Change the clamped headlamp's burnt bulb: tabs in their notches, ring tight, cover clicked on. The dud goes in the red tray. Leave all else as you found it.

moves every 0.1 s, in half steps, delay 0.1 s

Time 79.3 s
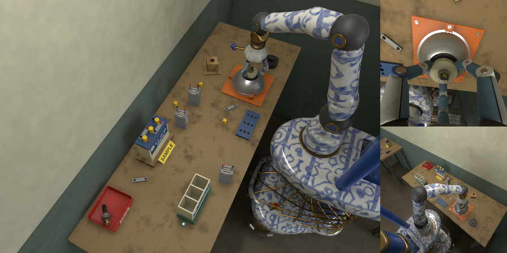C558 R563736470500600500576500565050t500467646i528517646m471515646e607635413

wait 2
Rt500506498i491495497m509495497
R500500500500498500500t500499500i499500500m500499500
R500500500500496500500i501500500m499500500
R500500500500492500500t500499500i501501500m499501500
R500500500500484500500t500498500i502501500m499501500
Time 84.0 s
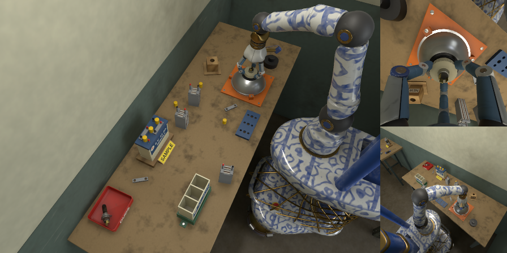C558 R563735470500600500440500420047t500468645i527515645m473516646e611635416

R500500500499602502500
R500500500500600500500
R500500500500602500500
R500500500499602502500
R502500501499602502500
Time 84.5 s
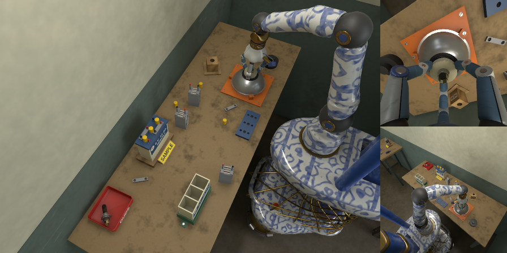C558 R563735470500600500400500505047t500469645i527516645m472516646e610635415

R502500501499602502500
R500500500499600502500
R500500500499600502500
R500500500500588500500
R500500500500572500500
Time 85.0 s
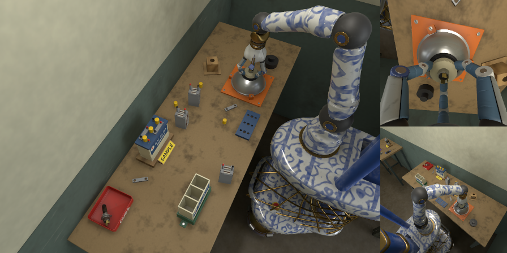C558 R563735470500600500446500584047t500469645i527516645m473516646e609635414

R502500501499556502500
R500500500500542500500
R500500500500536500500
R500500500500536500500
R500500500500536500500t500521492m527481485
